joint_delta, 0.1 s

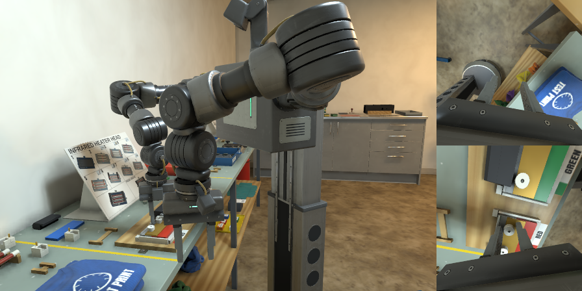R joints 89 3 -115 107 -66 -9 117, 409 -43 54, 1 0 -100, -97 24 -1, 29. L joints 105 52 -119 118 -71 0 45, 443 356 145, 0 0 -100, 94 -34 0, 48. Torso joints 832. Base. Camera 641 867 461, -44 -88 -18, -89 45 -2

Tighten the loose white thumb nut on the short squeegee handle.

R517493480505524509228500 L502500501501498501501500 B500500500
